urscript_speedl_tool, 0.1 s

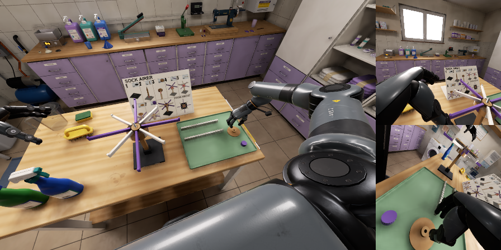R 292 634 507, 0 100 0, -98 0 -17, 38, tips 17 20 123, 26 74 124, 6 74 125, -13 40 67. L -480 338 269, 63 72 30, 27 16 -95, 96, tips 17 13 122, 29 -106 123, 6 -107 125, -18 -107 121. Base. Head -20 52. Camera 716, 0 78 62, 100 0 0

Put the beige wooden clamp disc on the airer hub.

speedl(in_tool([0.001, -0.011, 0.074, -0.03, 0.00, -0.04]), a=5) # right
rq_move(155) # right
set_thumb([0.000, 0.000, 0.000]) # right
set_index([0.000, 0.000, 0.000]) # right
set_middle([0.000, 0.000, 0.000]) # right
set_ring([0.000, 0.000, 0.000]) # right
speedl(in_tool([0.000, 0.000, 0.000, 0.00, 0.00, 0.00]), a=5) # left
rq_move(0) # left
set_thumb([0.000, 0.000, 0.000]) # left
set_index([0.000, 0.000, 0.000]) # left
set_middle([0.000, 0.000, 0.000]) # left
set_ring([0.000, 0.000, 0.000]) # left
set_base([0.000, 0.000, 0.00])
set_head([0.00, 0.00])
